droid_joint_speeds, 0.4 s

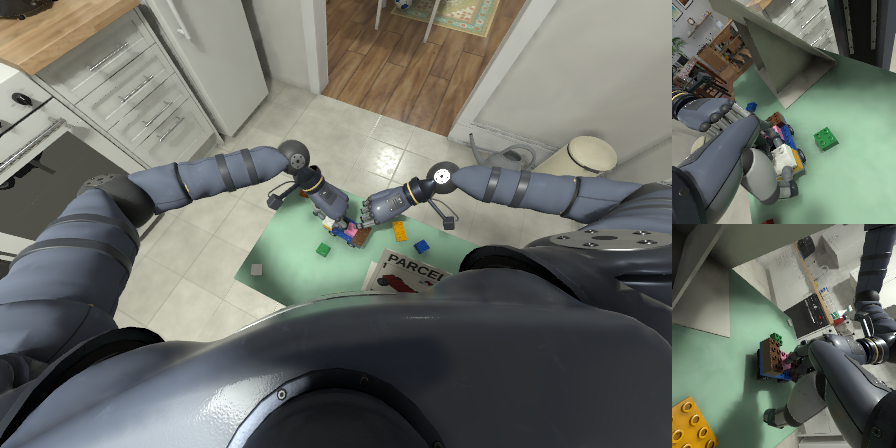R joints 28 68 -66 116 108 -38 -98, 338 -164 63, 24 29 -93, -32 93 21, 52, tips 15 1 124, 15 93 126, 6 44 74, -10 40 66, -21 39 60. L joints 63 17 -93 92 97 -64 -66, 355 -50 66, 0 3 -100, 69 73 2, 16, tips 17 -24 108, 18 -66 108, 6 -45 63, -10 -43 56, -22 -42 51. Torso joints 708. Base. Head -13 67. Camera 106 -13 654, 38 -8 -92, -22 -98 0

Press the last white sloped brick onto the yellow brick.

[0.00, 0.00, 0.00, 0.00, 0.00, 0.00, 0.00, 0.48, 0.000, 0.000, 0.000, 0.001, -0.002, -0.002, 0.000, 0.000, 0.000, 0.000, 0.000, 0.000, 0.000, 0.000, 0.000, -0.02, 0.00, -0.01, -0.01, -0.01, 0.01, -0.01, 0.99, 0.000, 0.000, 0.000, 0.000, 0.000, 0.000, 0.000, 0.000, 0.000, 0.000, 0.000, 0.000, 0.000, 0.000, 0.000, 0.000, 0.000, 0.000, 0.000, 0.00, 0.00]
